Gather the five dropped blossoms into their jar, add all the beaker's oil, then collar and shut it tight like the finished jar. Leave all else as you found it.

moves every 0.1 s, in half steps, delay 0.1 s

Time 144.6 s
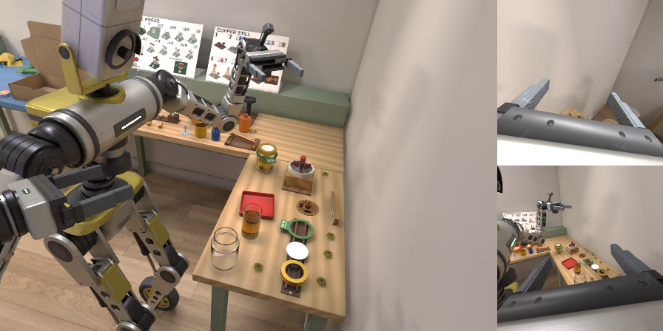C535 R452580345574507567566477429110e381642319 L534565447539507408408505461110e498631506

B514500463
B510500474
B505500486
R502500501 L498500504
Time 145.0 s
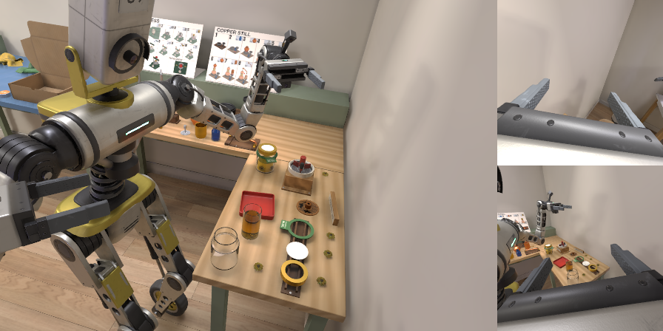C535 R449580339581507559559477422110e376642321 L541565432530507405405505471110e509631497

hold
hold
R500500500
hold
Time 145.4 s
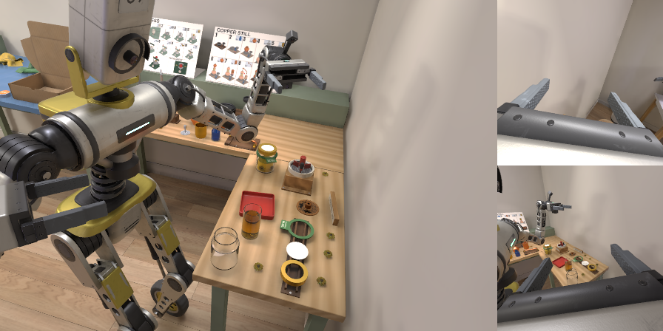C535 R449580339581507559559477422110e376641321 L541565433530507405405505471110e508631497

hold
hold
L503530499505496504500
L506562501509490509500
L512586499516484514500
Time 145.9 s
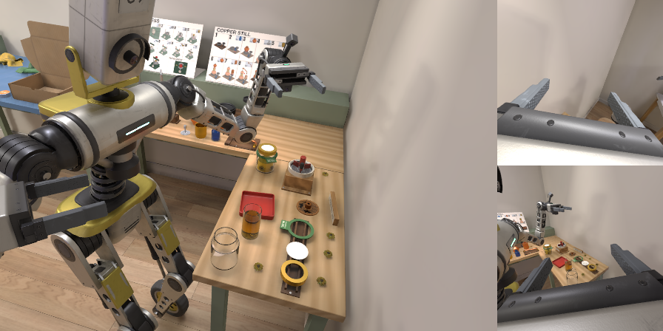C535 R449580339581507559559477422110e376641321 L542572433533511406405503468110e505634498

L520598496520482518487
L528600491521480521500e467526509
L536598490521478521480
L542594486521480521500
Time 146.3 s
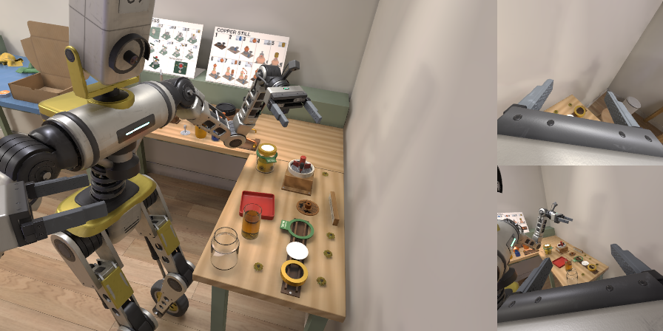C535 R449580339581507559559477422110e376641320 L548594431543531415412495453085e497640500

L550588484521480521488
L558582481521478521500
L562578480522478519489e525488485
L562576480522480519500e529490476
